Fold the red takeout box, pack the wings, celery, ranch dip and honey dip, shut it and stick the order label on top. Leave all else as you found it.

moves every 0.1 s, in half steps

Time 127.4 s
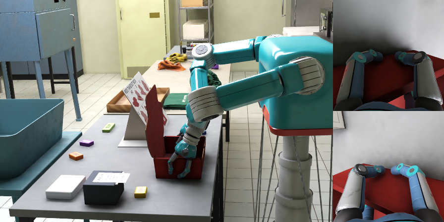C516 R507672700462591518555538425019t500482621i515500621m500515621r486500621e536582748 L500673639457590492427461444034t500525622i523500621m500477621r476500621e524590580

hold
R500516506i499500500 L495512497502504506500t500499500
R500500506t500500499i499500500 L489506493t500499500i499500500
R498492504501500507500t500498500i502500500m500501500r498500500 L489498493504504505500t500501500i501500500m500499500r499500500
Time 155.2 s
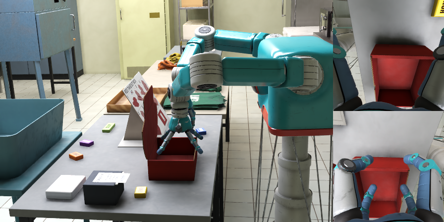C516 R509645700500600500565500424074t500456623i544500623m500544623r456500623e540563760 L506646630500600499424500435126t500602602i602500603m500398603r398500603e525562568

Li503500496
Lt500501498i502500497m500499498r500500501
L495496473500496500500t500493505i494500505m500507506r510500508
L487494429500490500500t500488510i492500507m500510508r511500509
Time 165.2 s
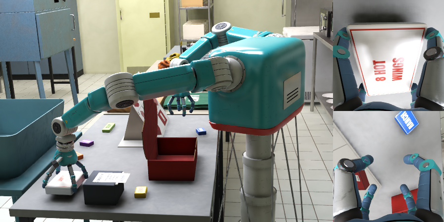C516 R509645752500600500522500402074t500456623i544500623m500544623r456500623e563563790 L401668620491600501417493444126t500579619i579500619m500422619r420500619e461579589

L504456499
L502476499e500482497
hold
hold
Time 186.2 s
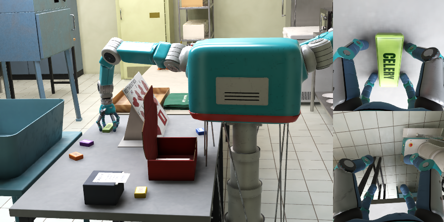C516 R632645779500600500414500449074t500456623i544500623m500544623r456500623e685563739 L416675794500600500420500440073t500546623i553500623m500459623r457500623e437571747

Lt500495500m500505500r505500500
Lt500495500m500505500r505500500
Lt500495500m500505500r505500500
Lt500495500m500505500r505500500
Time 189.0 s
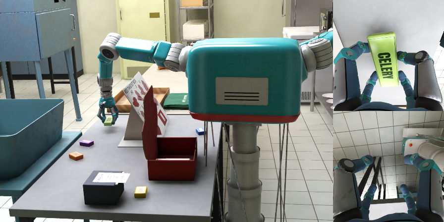C516 R632644779500600500414500449074t500456623i544500623m500544623r456500623e685563739 L417663795500600500420500440048t500526622i546500623m500465623r467500622e436565744

L515392521i488499499m498516495r514499496
L522396532i488499499m498516495r514499496
L527400538i488499499m498516495r514499496
L530398538i489499500m498516496r515499496
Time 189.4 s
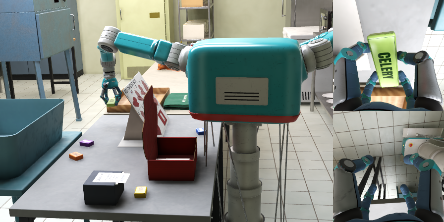C516 R632644779500600500414500449074t500456623i544500623m500544623r456500623e685563739 L421644802500600500420500440048t500526622i546500623m500465623r467500622e435557739

L530398535499502498500i489499500m497516496r515499496
L530398532i489499499m497516495r514499496
L535398528i488499499m497516496r514499496
L541400523i488499499m497516496r514499496e509478508
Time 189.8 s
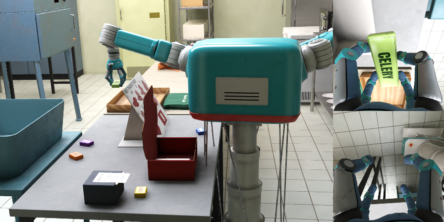C516 R632645779500600500414500449074t500456623i544500623m500544623r456500623e685563739 L428621809500600500420500440048t500526622i546500623m500465623r467500622e436553739

L550404518i489499499m497516496r515499496
L563408512500502500500i489499499m496516496r515499496
L574422503i489499499m496516496r515499496
L585434498i489499499m496516496r515499496
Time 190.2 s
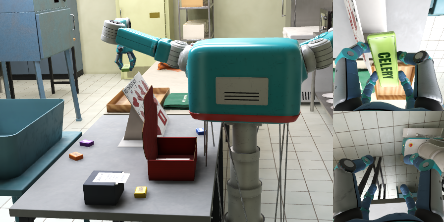C516 R632645779500600500414500449074t500456623i544500623m500544623r456500623e685563739 L444601812500600500419500441048t500526622i546500623m500465623r467500622e438549740

L596448492t500493498i489499499m496516496r515499496
L602462487500502500500i489498499m496516496r515499496
L606474486i490498499m496516496r515499496
L608484484i490498498m496516495r516499495
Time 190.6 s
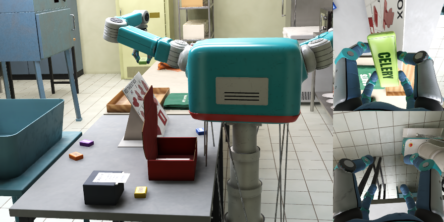C516 R632645779500600500414500449074t500456623i544500623m500544623r456500623e685563739 L467593810499600500419499442048t500526622i546500623m500465623r467500622e440547742

L608490484i490498498m496516495r516499495
L609496483i490498499m495516495r516498495
L582500485i490498499m495516495r515498495e519490526
L538498492i490498499m495516495r515498495
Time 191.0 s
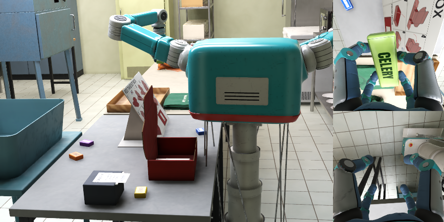C516 R632645779500600500414500449074t500456623i544500623m500544623r456500623e685563739 L487593807499600500419499442048t500526622i546500623m500465623r467500622e444546749

Lt499494498i491498500m495516496r515498496
Li491498500m495516496r515498496
Li491498500m495516496r515498496
Li491498499m495516495r515498495
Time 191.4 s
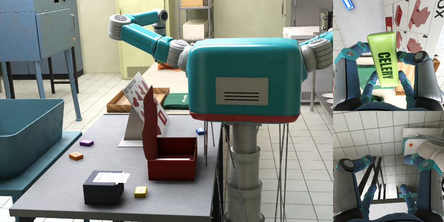C516 R632645779500600500414500449074t500456623i544500623m500544623r456500623e685563739 L487593807500600500419500442048t500526622i546500623m500465623r467500622e444545749

Li491498499m495516495r515498496
L497498497i491498499m495516495r515498496
Lt499494498i491498499m495516495r515498496
Lt499494498i491498499m494516495r515498496
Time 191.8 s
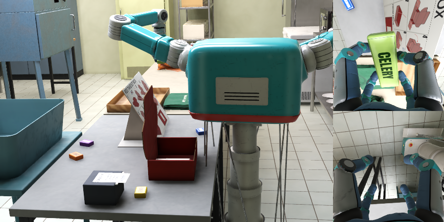C516 R632644779500600500414500449074t500456623i544500623m500544623r456500623e685563739 L487593807500600500419500442048t500526622i546500623m500465623r467500622e444545749

Lt499494498i492498499m494516495r515498496
Lt499494498i492498499m494516495r515498496
Lt499494498i492498499m494516495r515498496
Lt499494498i492498499m494516495r515498496 B499500503
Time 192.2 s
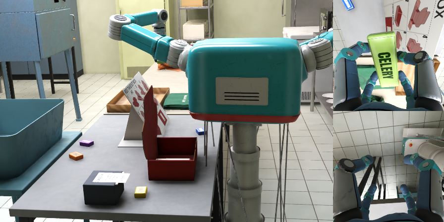C516 R632645779500600500414500449074t500456623i544500623m500544623r456500623e685563739 L487593807500600500419500442048t500526622i546500623m500465622r467500622e444545749

Lt499494498i492498500m494516496r515498496 B498500509
Lt499494498i492498500m494516496r515498496 B496500516
Lt499494498i492498500m494516496r515498496 B494500523
L498496494t499494498i492498499m494516495r515498496 B493501528
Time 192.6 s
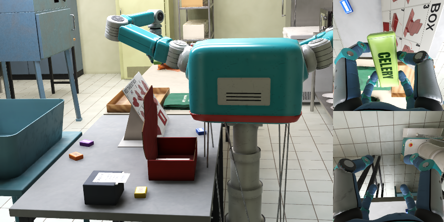C516 R627644780500600500417500444074t500456623i544500623m500544623r456500623e683563741 L481593800500600500422500438048t500526622i546500623m500465623r467500622e442545742

L499496496t499494498i492498499m494516495r515498496 B492502534
R498498501 Lt499494498i492498499m494516495r515498496 B490503540
L499498498t499494498i492498499m494516495r515498496 B488504546
Lt499494498i492498499m494516495r515498496 B487505553
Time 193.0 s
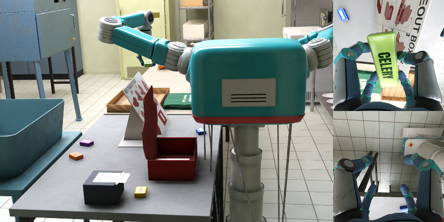C516 R617645781500600500423500436074t500456623i544500623m500544623r456500623e676563748 L469593785500600500429500430048t500526622i546500623m500465623r467500623e437545724

L499496496t499494498i492498499m494516495r515498496 B486506561
R499498498 Lt499494498i492498499m494516495r515498496 B484507569
Lt499494498i492498500m494516496r515498496 B483508578
L499498498t499494498i492498500m494516496r515498496 B482510587
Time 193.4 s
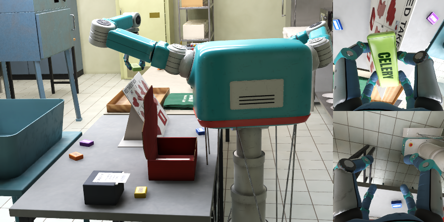C516 R601644779499600500434500425074t500456623i544500623m500544623r456500623e666563756 L455593761500600500441500420048t500526622i546500623m500465623r467500623e432545696

Lt499494498i492498500m494516496r515498496 B482511593
R498498501 L499498498t499494498i492498499m494516495r515498496 B481513600
R498498501500498500500 Lt499494498i492498499m494516495r515498495 B481514606
Lt499494498i492497499m494516495r515498496 B481516607
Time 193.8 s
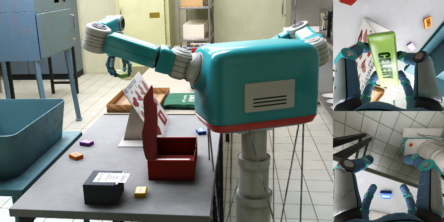C516 R580644774500600500453500412074t500456623i544500623m500544623r456500623e649563766 L441593724500600500459500409048t500526622i546500623m500465623r467500622e433545658

L502496499t499494498i492497499m494516495r515498496 B481518608
R500498500 Lt499494498i492497499m494516495r515498496 B481520610
R499498498 Lt499494498i492497499m494516495r515498496 B482522613
L499498498t499494498i492497499m494516495r515498496 B482523613
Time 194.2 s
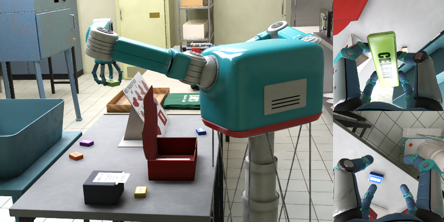C516 R560644766499600500473500404074t500456623i544500623m500544623r456500623e627563773 L435593688500600500480500402048t500526622i546500623m500465622r467500623e444545616

Lt499494498i492497500m494516496r515497496 B481525613
Lt499494498i492497500m494516496r515497496 B481527612
Lt499494498i492497500m494516496r515497496 B481530610
Li492497499m494516495r515497496 B481531610
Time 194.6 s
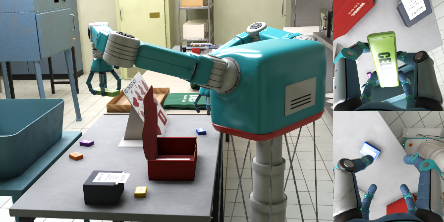C516 R537644751500600500500500400074t500456623i544500623m500544623r456500623e602563776 L439593640500600500508500400048t500526622i546500623m500465623r467500623e464545579

Li492497499m494516495r515497495 B481533609
Li492497499m494516496r515497496 B481535605
Li492497499m494516495r515497496 B482537602
Li492497499m494516495r515497496 B482539599
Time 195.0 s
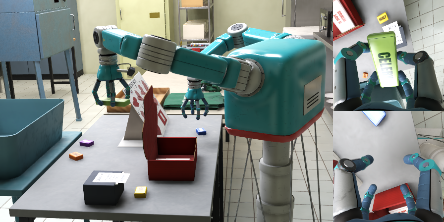C516 R522644734500600500523500403074t500456623i544500623m500544623r456500623e579563773 L451593605500600500530500405048t500526622i546500623m500465623r467500623e490545549

Li492497499m494516495r515497496 B482541597
Li492497499m494516495r515497496 B483543593
Li492497500m494516496r515497496 B484545587
L498498501t499495498i492497500m494516496r515497496 B484547583
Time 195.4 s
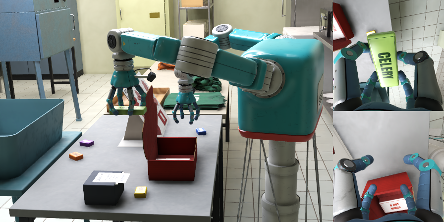C516 R513644720500600500539500408074t500456623i544500623m500544623r456500623e561563767 L464593581500600500545500411048t500526622i546500623m500465622r467500623e515545530

Lt499495498i492497500m494516496r515497496 B485548579
Lt499495498i492497499m494516495r515497496 B486550573
L498498501t499494498i492497499m494516495r515497496 B487552568
Li492497499m494516495r515497496 B489553563
